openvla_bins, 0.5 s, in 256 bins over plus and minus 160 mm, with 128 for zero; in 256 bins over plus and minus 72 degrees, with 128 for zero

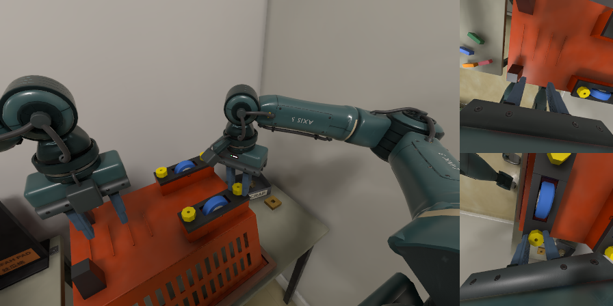R 21 83 492, 0 83 57, -87 -28 40, 27. L -213 120 349, 0 82 57, 82 -33 47, 42. Base. Camera 663, 0 -82 -57

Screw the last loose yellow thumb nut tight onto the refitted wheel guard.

128 128 128 127 196 175 85 128 128 128 128 128 128 97 128 128 128
